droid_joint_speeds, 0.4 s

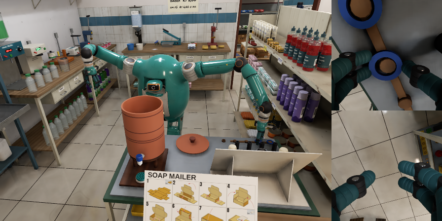R joints 90 114 -62 125 117 -96 -54, 291 -394 1110, 0 0 -100, 2 100 0, 28, tips 0 -23 145, 12 22 146, -12 22 147. L joints 75 110 -128 76 -40 43 -59, 177 725 826, 1 -1 -100, 98 -18 1, 36, tips 0 27 145, 12 -26 146, -12 -26 146. Torso joints 480. Base. Camera 1433 622 1666, -81 -34 -47, -36 93 -4

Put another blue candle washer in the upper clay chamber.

[0.00, 0.00, 0.00, 0.00, 0.00, 0.00, -0.01, 0.78, 0.000, 0.000, 0.000, 0.000, 0.000, 0.000, 0.000, 0.000, 0.000, 0.09, 0.16, 0.15, 0.17, -0.34, 0.11, 0.19, 0.83, 0.000, 0.000, 0.000, 0.000, 0.000, 0.000, 0.000, 0.003, -0.001, 0.000, 0.000, 0.000, 0.000]
